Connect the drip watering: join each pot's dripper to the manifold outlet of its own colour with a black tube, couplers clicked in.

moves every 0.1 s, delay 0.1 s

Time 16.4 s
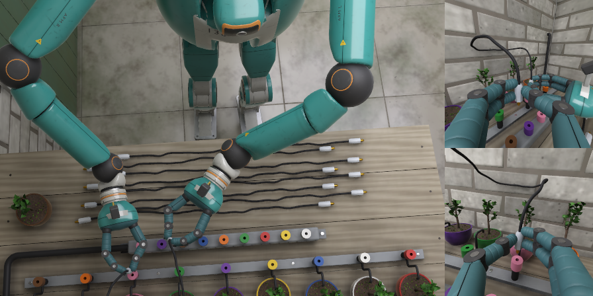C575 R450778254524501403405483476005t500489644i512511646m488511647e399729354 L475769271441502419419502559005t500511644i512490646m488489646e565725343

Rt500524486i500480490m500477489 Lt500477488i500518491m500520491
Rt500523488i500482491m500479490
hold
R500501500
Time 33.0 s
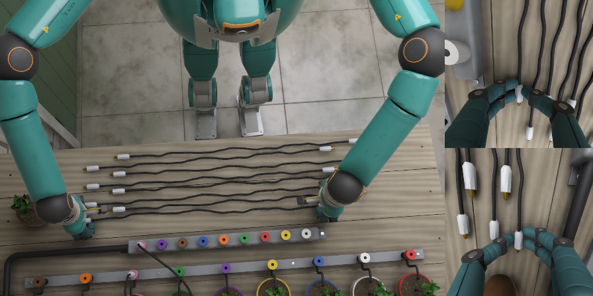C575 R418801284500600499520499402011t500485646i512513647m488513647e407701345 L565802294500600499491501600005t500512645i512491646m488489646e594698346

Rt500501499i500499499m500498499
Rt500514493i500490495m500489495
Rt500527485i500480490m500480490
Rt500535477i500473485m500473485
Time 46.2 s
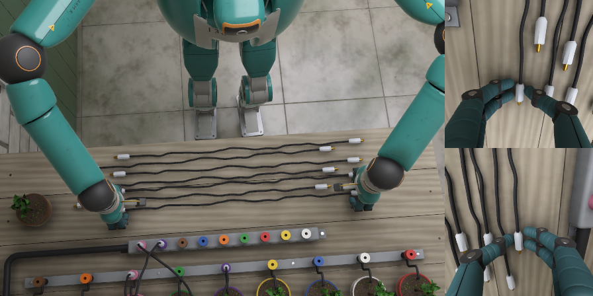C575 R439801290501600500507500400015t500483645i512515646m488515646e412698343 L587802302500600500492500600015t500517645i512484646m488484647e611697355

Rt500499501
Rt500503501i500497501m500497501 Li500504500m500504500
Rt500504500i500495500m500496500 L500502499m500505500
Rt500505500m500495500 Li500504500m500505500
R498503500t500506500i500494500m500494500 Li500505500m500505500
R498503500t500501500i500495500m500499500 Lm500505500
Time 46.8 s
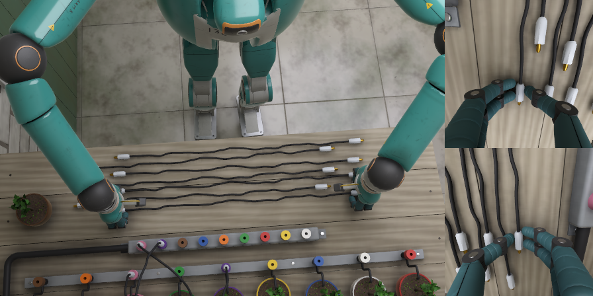C575 R439801290501600500507500400010t500485646i512512647m488513647e411697343 L586802302500600500492500600012t500517645i512488646m488488647e611697355

Rt500508497i500495498m500494498 L500502500i500505500m500501500
Rt500521489i500485492m500484492 Li500505500m500499500
Rt500533480i500476487m500475487 Li500505500
Rt500535477i500473485m500472485 Lt500487495i500509496m500511496
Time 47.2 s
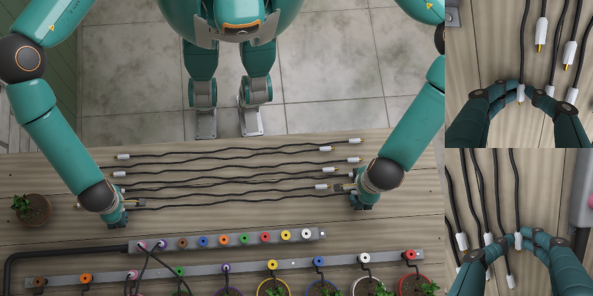C575 R439801290501600500507500400006t500487645i512509646m488511646e411698343 L586802301500600500492500600010t500518646i512492647m488489647e611697355

Lt500474487i500518490m500522490
Lt500465478i500525484m500528484
Rt500533479m500473486 Lt500466479i500525484m500527484
Li500525485m500527485
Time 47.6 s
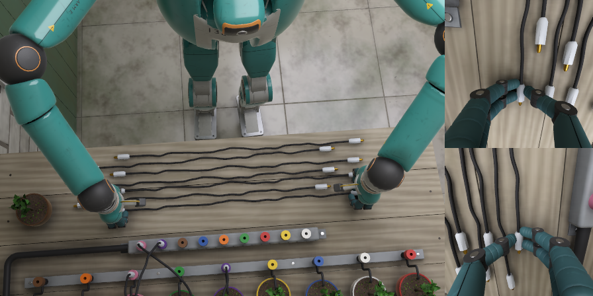C575 R439801290501600500507500400005t500488644i512509646m488511646e411697343 L586802301500600500492500600005t500514644i512493646m488491646e611697355

hold
R498501500 L500500500
R499490500 L500489500
R500476500e497482505 L499474500500499501500t500469482i500524486m500526486
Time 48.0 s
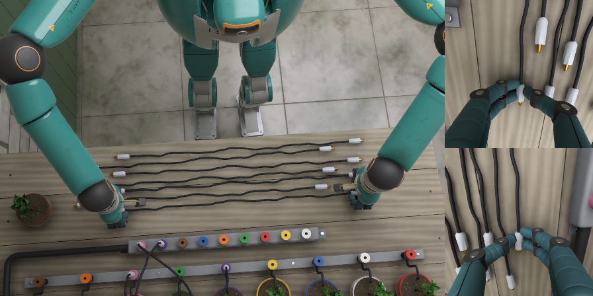C575 R439800290501600501507500400005t500488644i512509646m488511646e411697343 L586800301500600500492500600005t500514644i512493646m488491646e612696355

R502457500499503499500t500529483i500477488m500476488e493471510 L498456500499497502500t500474486i500520489m500522489e507472511
R503444502499506497500t500524487i500481491m500480491e488468516 L498445501499495503500t500477488i500518490m500520490e509467516
R503439500498510494500e485469520 L499440500498491506500e513469521
R505439497497513491500e484472522 L499439498497487509500e515472524
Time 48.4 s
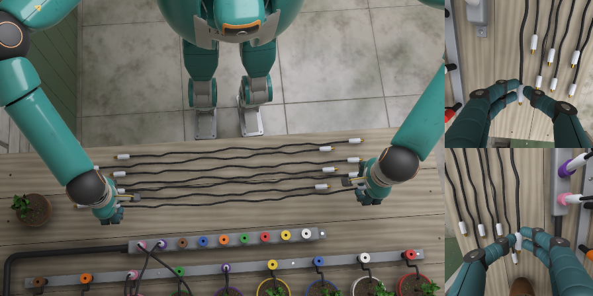C575 R440777290505600497498497400005t500488645i512510647m488511646e406683350 L585777301495600497484503599005t500514644i512493646m488491646e616683362

R509443494496516489500e485478520 L501442494496484511500
R512448490495519487500e487483518 L503447490494482513500
R518458484494521485500e491489513 L504458486493480515500
R524470481494522484500e497494506 L502471482493479516500
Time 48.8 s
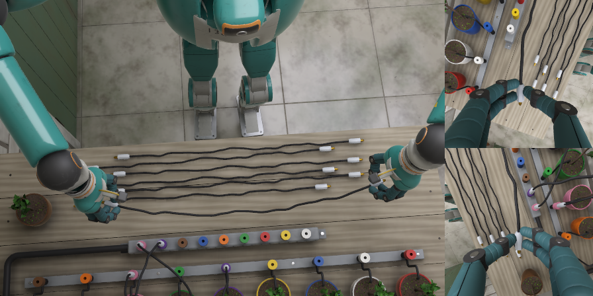C575 R446753285523596485470492405005t500488645i512510647m488511646e401675358 L586753297478596484457505590005t500514644i512493646m488491646e624675373

R534487481496521483500e503501497 L495488481494480517500
R544497480496520483500e509501492 L485496481493482517500
R552503482495517483500t500526486i500479490m500479490e514502487 L475502483493485518500
R556501484494513483500t500529483i500477488m500476488e516502487 L468502485492488518500
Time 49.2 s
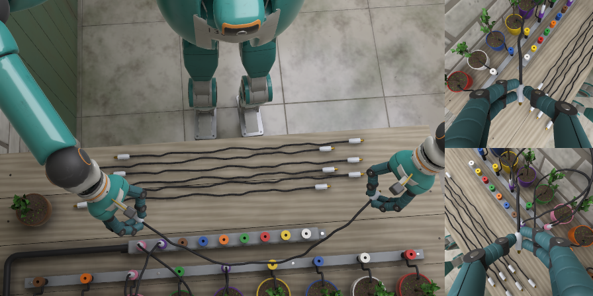C575 R465750276540587469441498419005t500488645i512510647m488511646e404675354 L579750288460586467433498574005t500514644i512493646m488491646e627678375

R558501487493511482500t500531480i500474486m500474486e518503486 L465502487490490518500t500475487i500520490m500521489
R559502488491509480500t500533479i500473485m500473485e520504485 L462502489488491518500t500472485i500522488m500524488
R558506491489506478500 L462506493485492518500t500469482i500525486m500526486
R557507493486503478500 L462507496482493518500t500468481i500526485m500527485
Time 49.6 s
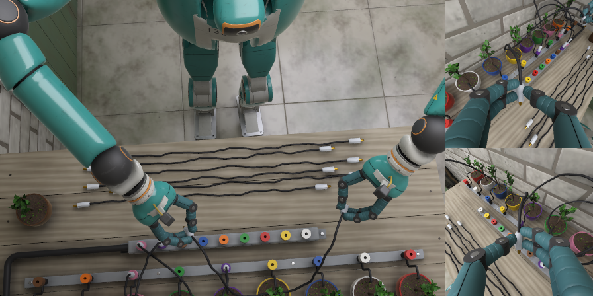C575 R492750271558566453432508427005t500489644i512510647m488511646e413677348 L563751283446565446425491565005t500514644i512493646m488491646e628683374

R554515494483500478500 L464515497481494517500
R553524493481498479500 L466526497479494515500
R547536489479497481500 L470538496477493512500
R541542486478497483500 L476544494477493510500
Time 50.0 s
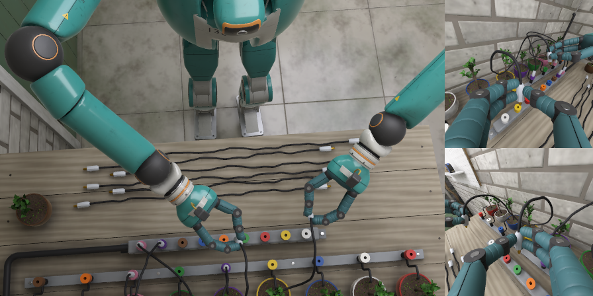C575 R515759267575531441436508423005t500489644i512510647m488511646e426694337 L548761281441532426420493560005t500514644i512493646m488491646e625697366

R533545486479496487500 L483546493478493507500
R525541486481496491500e537568496 L490542493480493505500
R520536487485497494500e540556502 L493537494484494503500t500471483i500523487m500525486
R517527490492498497500e533540505 L495529496491496502500t500474486i500521489m500522488
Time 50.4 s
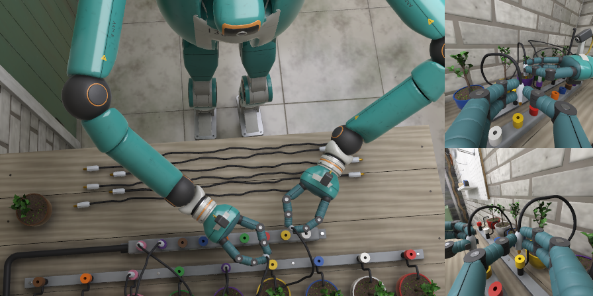C575 R528776261581502441442497419005t500489644i512510647m488511646e441724335 L543779278448504415415502552005t500514644i512493646m488491646e617725360

R511515492t500532479 L497515496t500477488i500518490m500520490
R505506496t500527484i500478488m500477489 L499506498
Rt500524487i500481490m500480491 L500504500
hold
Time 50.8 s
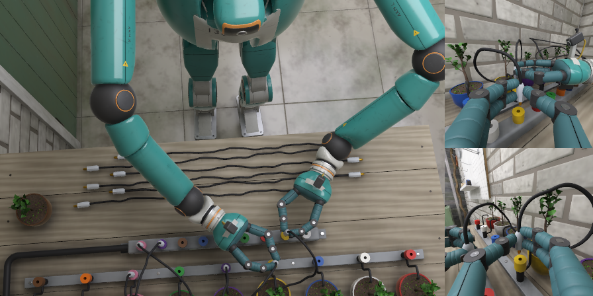C575 R531780259581500442442495419005t500489644i512510647m488512646e447730336 L542783277449501414414503551005t500514644i512492646m488491646e614729359

Rt500524487
hold
hold
R500504499499500501500 L501504499500501498500
R500509498 L501508498500501497500
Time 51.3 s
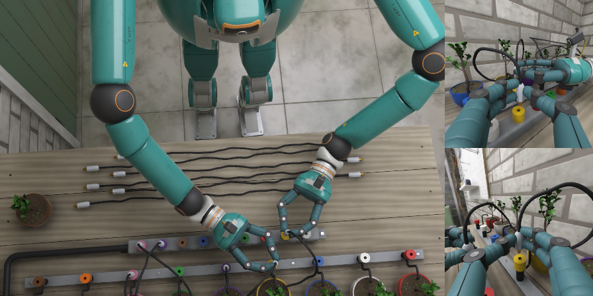C575 R531780258581501442442494419005t500489645i512510646m488512647e447730336 L542784277449502414414504551005t500514644i512492646m488491646e614729359

R500511499 L501509499
R500510499 L501510499
R500511500 L500512500
R500514500 L499513500
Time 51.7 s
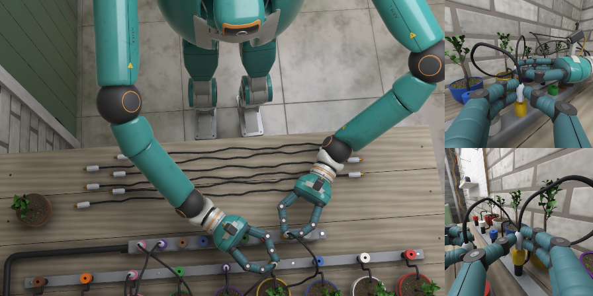C575 R531785258581501442442494419005t500489645i512510646m488512647e450735337 L542789276448503414415505552005t500514644i512492646m488491646e612732359

R500509500 L500509500
R500508500t500527485i500478489m500477489 Lt500475487i500520489m500521489
Rt500530482i500475487m500475487 Lt500472485i500523488m500524488
Rt500532479i500473485m500472485 Lt500470482i500525486m500526486
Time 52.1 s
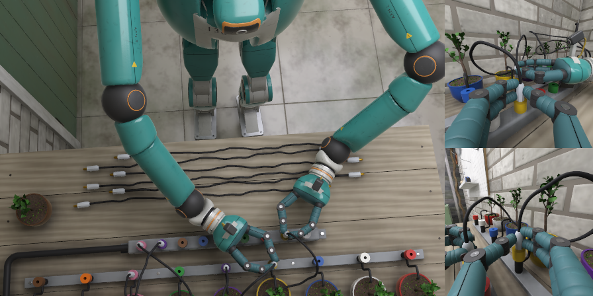C575 R531786258581499442442494419005t500489645i512510646m488512647e451737338 L542789276449501414414505551005t500514644i512492646m488491646e611734359

Lt500468481i500526485m500527485
Rt500532479
R500510499502500503500 L500509500502500498500
R500514499503500504500 L500513500504500497500
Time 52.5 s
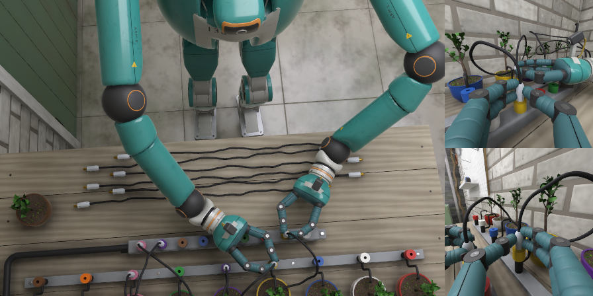C575 R531786258581500442442494419005t500489644i512510646m488511646e451737338 L542789276449501414414506551005t500513644i512492646m488491647e611734359

R500517500503500504500 L500516500
R500519500503500504500 L500519500504501498500
R500520499 L500519500
L500519500505500498500
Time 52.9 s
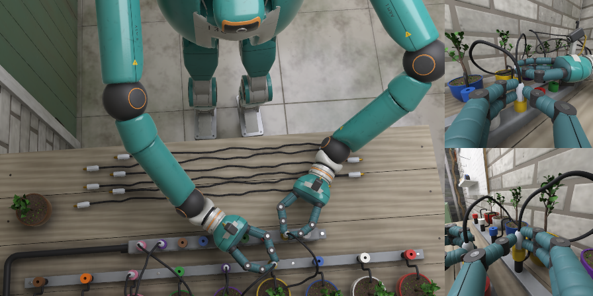C575 R531786258581501441442493419005t500489644i512510646m488511646e452737338 L542790276449502414414506551005t500513644i512492646m488491647e611734359

R500516499 L500515500504500498500
R500510499502500502500 L500510500503501499500
R500506499501500501500 L500506500502501500500
R500503499501500501500 L500502500501500500500
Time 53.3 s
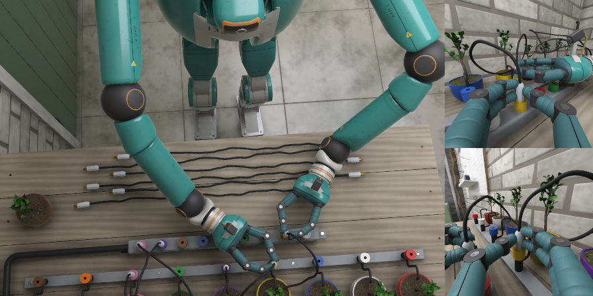C575 R531786258581501441441494419005t500489644i512510646m488511647e450737338 L542789276449502414414505551005t500513644i512492646m488491647e612734359

R500501499501500501500e501495499 L500500499
R500501499500500500500e503496500 L500500499500501499500
Re503499501
R500501499 L500500499500500500500
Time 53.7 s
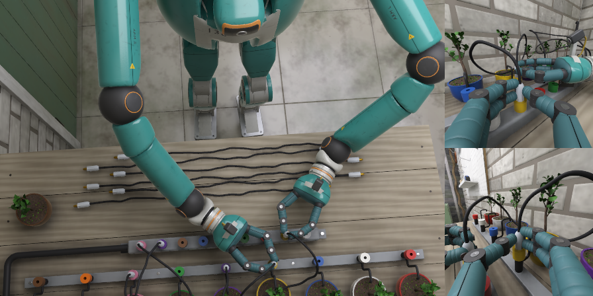C575 R531786258581500441441494419005t500489644i512510646m488511647e450735337 L542789276448503414415506552005t500513644i512492646m488491647e612734359

hold
Lt500472483i500524487m500525486
Lt500469481i500526485m500528484
Rt500528482i500476487m500476487 Lt500472484i500523488m500524487
R500502499t500515492i500489494m500488494 L500502500t500485493i500510494m500511494
R500503499t500499500i500502499m500501499 Lt500499500i500496499m500497499
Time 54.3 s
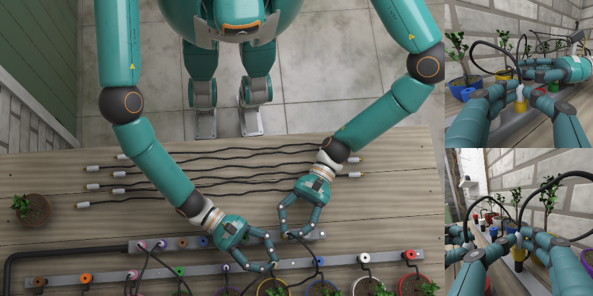C575 R531786258581501442442494419005t500488644i512510646m488511646e450735337 L542789276449503414415506552005t500514644i512492646m488491647e612733359

R499503500t500495501i500506500m500505500 L500502501t500504501i500492500m500493500
R495502503t500494501i500506501 L502502503t500504502i500492501m500493500
R490501507t500495501i500505501m500504501 L504502506
R480497514501501501500t500498500i500502500m500501500 L507503513t500502501i500498501m500498500e507496504
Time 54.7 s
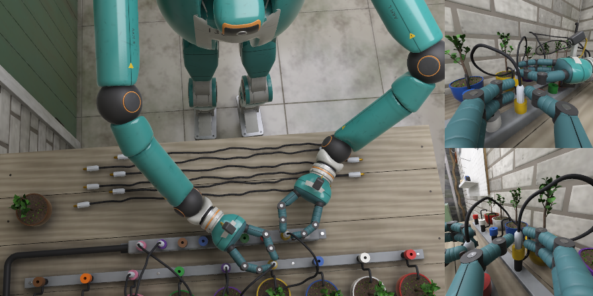C575 R529785259581500441441494419015t500483645i512515646m488515646e449734337 L543788277449502414414506551016t500517646i512485646m488485646e613733360

R471490522502502503500 L510500520501500501500t500500499
R466482525504503504500t500501500 L513496523502500500500t500499499
R466471523507504507500e452453502 L514493524507501496500
R467460519510505511500e457436506 L514485522513503492500
